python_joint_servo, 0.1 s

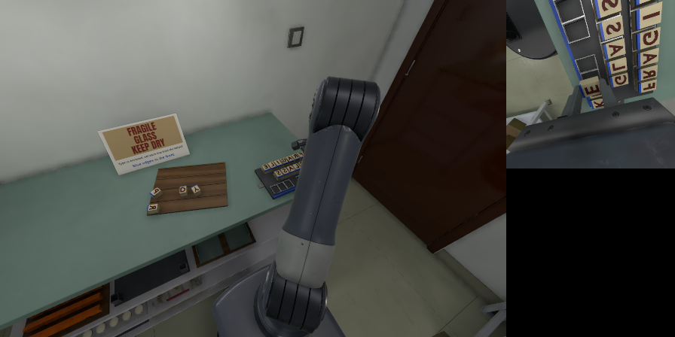R joints 44 41 80 0 59 46, 411 -344 923, 0 -1 -100, 100 0 0, 34. Torso joints 496. Base. Head -26 47. Camera 12 116 1522, 61 -30 -73, -45 -90 0
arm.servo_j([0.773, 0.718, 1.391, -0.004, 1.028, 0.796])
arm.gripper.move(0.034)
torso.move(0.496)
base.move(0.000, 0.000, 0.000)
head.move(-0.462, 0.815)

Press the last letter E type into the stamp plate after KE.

arm.servo_j([0.776, 0.723, 1.393, -0.004, 1.022, 0.802])
arm.gripper.move(0.024)
head.move(-0.459, 0.815)
